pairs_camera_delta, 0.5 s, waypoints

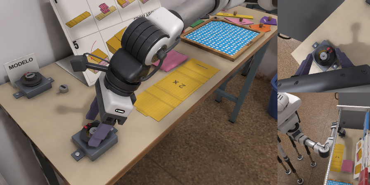R -100 76 492, -49 74 46, -24 -63 74, 67. Camera 430, 2 -77 -64

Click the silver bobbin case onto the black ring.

position x=-41 y=-61 z=+33 rotation rx=+3.0 ry=+2.0 rz=-9.7
